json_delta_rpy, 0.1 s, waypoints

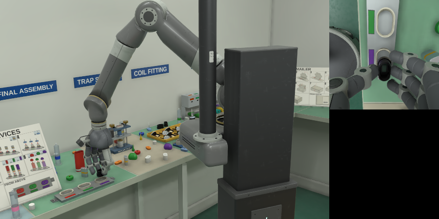R 331 446 862, 4 1 -100, 91 42 4, 18, tips 0 -21 175, 30 17 177, 0 21 178, -30 17 177. Base. Camera -1008 600 1434, 92 -30 -24, -31 -95 -3

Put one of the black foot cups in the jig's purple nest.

{"arm": {"position": {"x": -1.6, "y": 3.5, "z": -2.2}, "rotation": {"roll": 0.4, "pitch": 0.1, "yaw": 0.6}, "grip": 0.03, "thumb": {"thumb_x": 0.0, "thumb_y": 2.8, "thumb_z": -1.4}, "index": {"index_x": 0.0, "index_y": -0.1, "index_z": 0.1}, "middle": {"middle_x": 0.0, "middle_y": -5.0, "middle_z": -1.4}, "ring": {"ring_x": 0.0, "ring_y": -0.1, "ring_z": 0.0}}}
